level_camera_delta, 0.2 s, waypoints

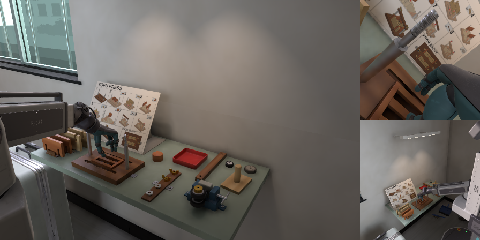R -293 536 1002, 18 98 -11, 53 0 85, 42, tips 15 17 122, 24 74 123, 7 75 123, -8 30 75, -18 32 67. Base. Camera 597, 1 36 93, 100 -2 0

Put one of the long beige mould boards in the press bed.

R498447501499500499485t500510500i500493500m500496500r500501503l500501504 B500500500
